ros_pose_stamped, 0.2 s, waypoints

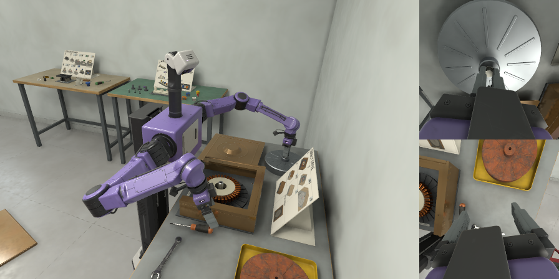R 379 -410 274, 34 16 -93, 42 -91 0, 94. L 592 447 79, 0 0 -100, -22 -98 0, 16. Base. Camera 580 -1083 941, -27 84 -47, 94 33 3
right_pose: {position: {x: 0.3791, y: -0.4101, z: 0.2739}, orientation: {x: -0.959, y: -0.212, z: -0.186, w: 0.043}}
right_gripper: {position: 0.0940}
left_pose: {position: {x: 0.5918, y: 0.4468, z: 0.0789}, orientation: {x: 0.994, y: -0.108, z: 0.003, w: 0.001}}
left_gripper: {position: 0.0158}
base: {forward: 0.0000, left: 0.0000, turn_left: 0.000}

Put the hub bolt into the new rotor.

right_pose: {position: {x: 0.3790, y: -0.4101, z: 0.2740}, orientation: {x: -0.959, y: -0.212, z: -0.186, w: 0.043}}
left_pose: {position: {x: 0.5918, y: 0.4468, z: 0.0788}, orientation: {x: 0.994, y: -0.108, z: 0.003, w: 0.001}}
left_gripper: {position: 0.0499}
base: {forward: 0.0000, left: 0.0000, turn_left: 0.001}
